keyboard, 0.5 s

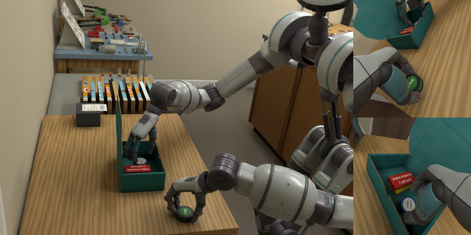R -67 752 1221, 0 100 0, -68 0 -73, 64, tips 21 15 153, 30 99 155, 5 100 155. L 103 788 944, 0 100 0, 83 0 -55, 49, tips 21 -22 154, 30 -92 155, 6 -89 155. Base. Camera 1610, 4 43 90, 100 -9 0

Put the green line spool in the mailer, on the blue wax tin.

R> a6 r75 w55 k1 j1 z4 L> r11 x19 thumb 0 -13 -2 index 0 8 -2 middle 0 3 -1
